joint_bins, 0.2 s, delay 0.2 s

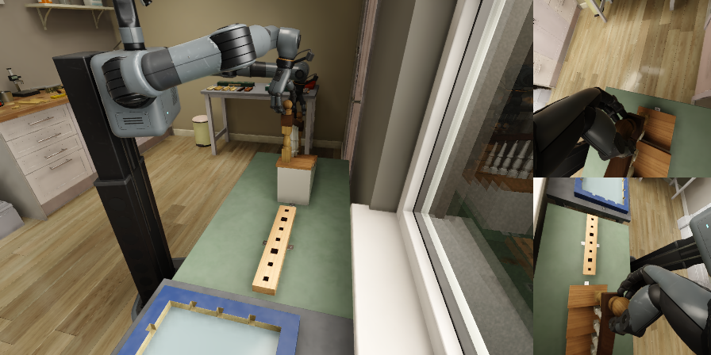R joints 100 35 -76 89 114 -94 -141, 546 47 429, 34 33 -88, -74 -47 -47, 45, tips 17 16 124, 26 77 125, 6 78 125, -13 40 66. L joints 64 55 -59 60 80 -96 138, 665 394 282, 20 -44 -88, 50 -73 47, 45, tips 17 -16 123, 26 -77 125, 6 -78 125, -13 -40 67. Torso joints 755. Base. Camera 391 -958 703, 6 86 -50, 100 -8 -2

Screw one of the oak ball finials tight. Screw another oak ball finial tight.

128 128 128 128 128 128 126 119 128 128 128 128 128 128 128 128 128 128 128 128 128 128 128 129 128 128 131 122 128 128 128 128 128 128 128 128 128 128 128 128 128 128 128 128
